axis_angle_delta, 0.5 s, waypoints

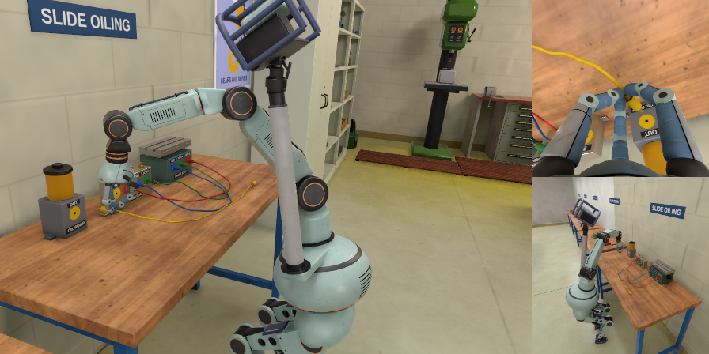R 370 444 108, 9 3 -100, 65 76 8, 1, tips 0 -2 146, 14 7 145, -7 3 145. Base. Camera -528 1111 575, 48 -82 -32, -85 -52 5

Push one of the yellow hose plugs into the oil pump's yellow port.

position: 4.8 2.9 -2.4; rotation: 0.06 -0.05 -1.00 9.3; gripper: 0.0; thumb: 0.0 1.3 -0.8; index: -1.5 -0.8 -0.7; middle: 1.4 -0.7 -0.9
